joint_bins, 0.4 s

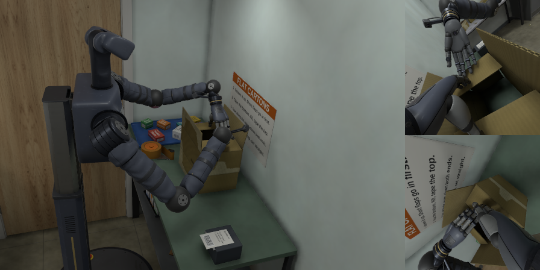R joints 41 15 -36 98 70 -66 131, 548 85 343, 4 99 14, 31 12 -94, 29, tips 55 104 74, 27 143 97, 13 152 103, -15 142 101, -40 123 85. L joints 51 35 -35 84 83 -89 -50, 560 183 245, 1 0 -100, -14 99 0, 96, tips 15 23 118, 21 -112 121, 4 -114 121, -12 -113 118, -28 -110 99. Torso joints 769. Base. Camera 71 -1348 1153, 23 83 -50, 97 -22 8

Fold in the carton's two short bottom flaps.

136 135 124 142 122 119 123 85 128 128 128 128 128 128 124 128 127 126 129 126 128 128 128 128 128 128 130 127 128 130 255 128 119 131 128 132 130 128 129 128 128 128 128 128 128 128 128 128 128 128
